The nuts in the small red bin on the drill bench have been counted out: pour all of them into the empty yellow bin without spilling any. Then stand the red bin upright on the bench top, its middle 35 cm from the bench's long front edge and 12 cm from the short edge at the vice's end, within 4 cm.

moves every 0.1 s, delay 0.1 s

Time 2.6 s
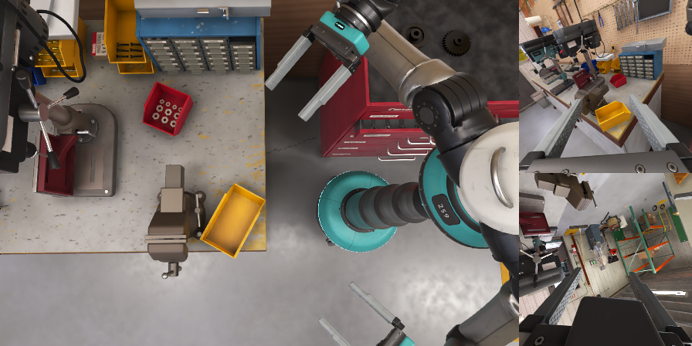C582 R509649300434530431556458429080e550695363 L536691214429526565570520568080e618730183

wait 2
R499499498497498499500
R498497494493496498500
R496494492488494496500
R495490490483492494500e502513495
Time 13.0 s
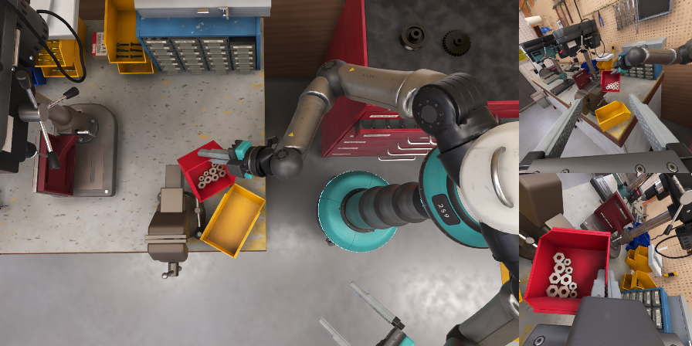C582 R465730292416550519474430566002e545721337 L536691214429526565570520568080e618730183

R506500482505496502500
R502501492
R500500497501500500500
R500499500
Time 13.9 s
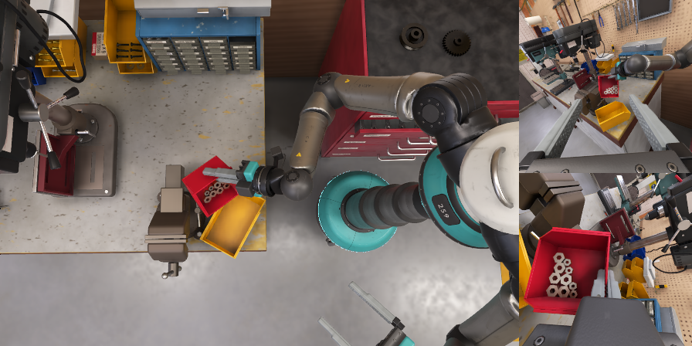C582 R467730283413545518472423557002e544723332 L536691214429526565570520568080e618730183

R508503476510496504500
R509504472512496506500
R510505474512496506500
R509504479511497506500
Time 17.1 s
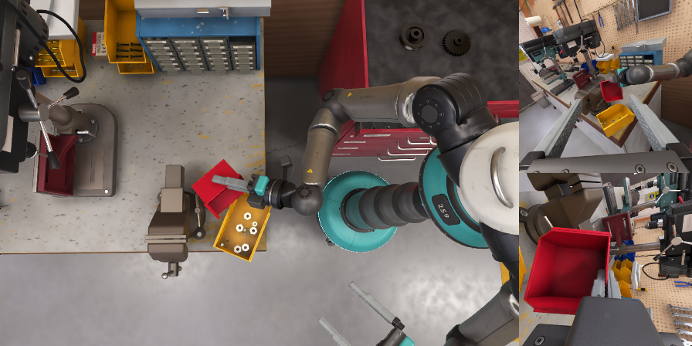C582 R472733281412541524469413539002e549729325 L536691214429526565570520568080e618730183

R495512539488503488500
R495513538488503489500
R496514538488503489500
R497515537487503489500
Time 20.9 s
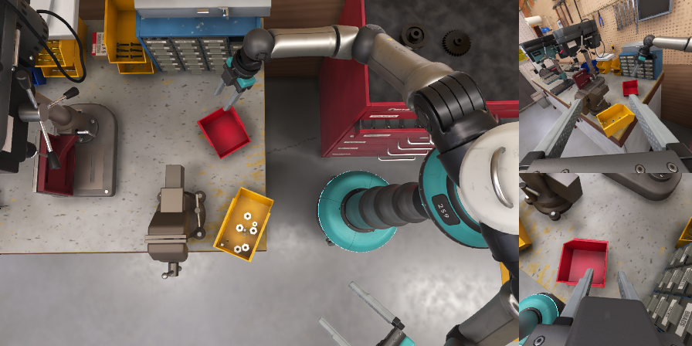C582 R474756336458587474449501586040e565716358 L536691214429526565570520568080e618730183

hold
hold
hold
hold
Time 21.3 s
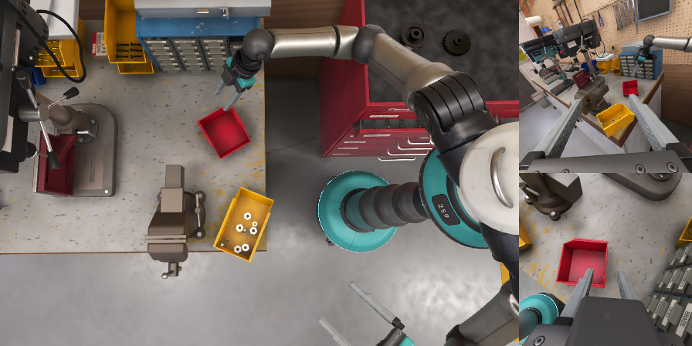C582 R474756336458587474449501586040e565716358 L536691214429526565570520568080e618730183

hold
hold
hold
hold
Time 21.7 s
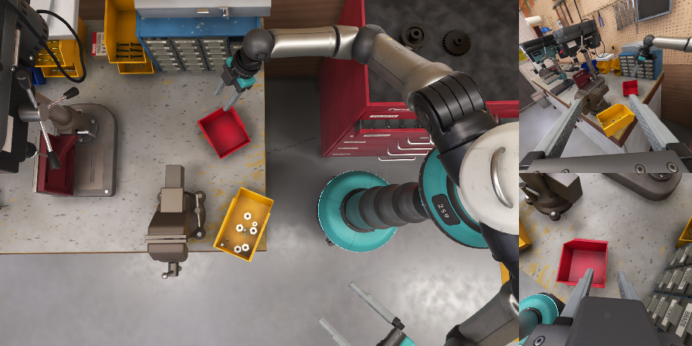C582 R474756336458587474449501586040e565716358 L536691214429526565570520568080e618730183

done
